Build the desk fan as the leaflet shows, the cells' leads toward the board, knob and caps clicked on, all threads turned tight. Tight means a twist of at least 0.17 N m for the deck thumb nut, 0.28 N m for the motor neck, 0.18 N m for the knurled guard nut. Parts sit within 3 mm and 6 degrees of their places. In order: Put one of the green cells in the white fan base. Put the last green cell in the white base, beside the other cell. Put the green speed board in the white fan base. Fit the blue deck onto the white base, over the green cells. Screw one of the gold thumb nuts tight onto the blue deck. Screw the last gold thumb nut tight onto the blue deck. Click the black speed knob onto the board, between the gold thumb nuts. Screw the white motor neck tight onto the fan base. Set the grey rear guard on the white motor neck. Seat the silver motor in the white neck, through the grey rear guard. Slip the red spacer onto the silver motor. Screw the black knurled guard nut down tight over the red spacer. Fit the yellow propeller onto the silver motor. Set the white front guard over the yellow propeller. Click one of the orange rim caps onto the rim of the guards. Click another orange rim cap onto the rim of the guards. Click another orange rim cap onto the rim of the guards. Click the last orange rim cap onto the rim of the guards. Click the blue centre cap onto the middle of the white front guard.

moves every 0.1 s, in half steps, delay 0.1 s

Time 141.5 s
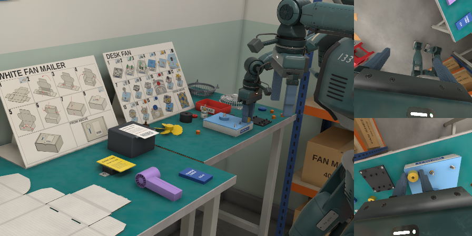C519 R578665721500600501458501409031e646579732 L563591533500600501497499600110e617536480

R500500500498388500500
R500500500500388498500e502500502
R500500500500388498500
R500500500500388500500
R500500500498390500500
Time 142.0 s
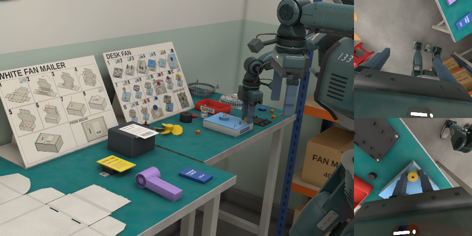C519 R578665721500600501550500413031e645579732 L563591533500600501497499600110e617536480

R500500500498388498500e498500500
R500500500500388498500
R500500500500388500500
R500500500500388498500e498502500
R500500500500390498500
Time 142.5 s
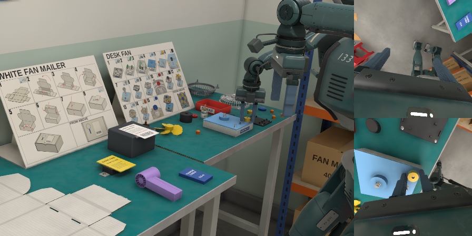C519 R578665721500600501600500501031e645577732 L563591533500600501497499600110e617537480

R500500500498390498500
R500500500498388498500
R500500500498388500500e500500500
R500500500500396500469
R500500500500434500500
